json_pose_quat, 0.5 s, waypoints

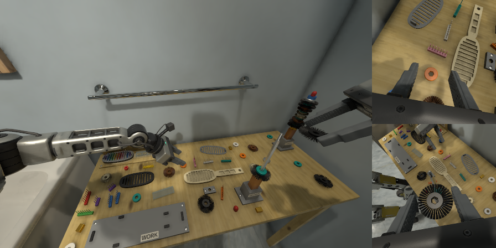R 403 -217 1074, 6 67 -74, 100 -8 1, 57. L 472 118 821, 34 -58 -75, -87 -50 0, 52. Base. Camera 126 19 1246, 80 17 -58, 21 -98 0
{"right": {"position": [0.403, -0.217, 1.074], "rotation": [0.242, -0.685, -0.633, -0.266], "gripper": 0.057}, "left": {"position": [0.472, 0.118, 0.821], "rotation": [0.177, 0.809, -0.467, 0.310], "gripper": 0.052}, "base": [0.000, 0.000, 0.000]}

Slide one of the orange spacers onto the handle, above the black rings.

{"right": {"position": [0.403, -0.199, 1.081], "rotation": [0.244, -0.685, -0.633, -0.267], "gripper": 0.054}, "left": {"position": [0.473, 0.117, 0.818], "rotation": [0.173, 0.812, -0.462, 0.311]}}
